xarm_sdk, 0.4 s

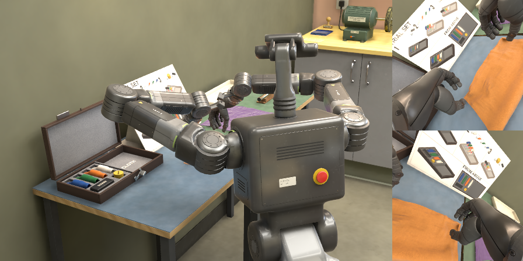R 605 9 74, 1 -1 -100, 87 48 0, 30, tips 15 24 124, 21 69 125, 4 69 125, -13 69 122, -28 72 109. L 490 170 65, -1 0 -100, -96 -26 1, 30, tips 15 -25 124, 24 -69 125, 6 -69 125, -10 -40 66, -21 -39 59. Base. Camera -1264 649 862, 89 -26 -37, -29 -96 -2
right.set_servo_cartesian([605.0, 9.3, 74.5, 179.7, 0.5, 119.0])
right.set_gripper_position(266)
right.move_thumb(14.7, 24.4, 124.3)
right.move_index(20.7, 69.4, 125.3)
right.move_middle(3.9, 69.4, 124.9)
right.move_ring(-12.7, 69.4, 121.7)
right.move_little(-27.7, 71.7, 109.2)
left.set_servo_cartesian([489.9, 169.7, 65.0, 179.7, 0.0, -74.8])
left.set_gripper_position(264)
left.move_thumb(14.8, -24.6, 124.0)
left.move_index(23.8, -69.4, 125.2)
left.move_middle(6.4, -69.5, 124.8)
left.move_ring(-9.7, -40.3, 66.2)
left.move_little(-21.2, -38.7, 59.4)
base.move(0.0, 0.0, 0.0)

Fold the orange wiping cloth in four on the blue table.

right.set_servo_cartesian([517.3, 58.3, 74.9, 179.8, 0.5, 123.4])
right.set_gripper_position(268)
right.move_thumb(14.9, 24.1, 124.3)
right.move_index(20.7, 69.6, 125.3)
right.move_middle(3.9, 69.5, 124.9)
right.move_ring(-12.7, 69.5, 121.7)
right.move_little(-27.7, 71.9, 109.2)
left.set_servo_cartesian([490.3, 170.4, 71.8, 179.9, 0.0, -93.1])
left.set_gripper_position(266)
left.move_thumb(14.9, -24.3, 124.0)
left.move_index(23.8, -69.5, 125.2)
left.move_middle(6.4, -69.6, 124.8)
left.move_ring(-9.9, -40.4, 65.7)
left.move_little(-20.5, -38.8, 59.4)
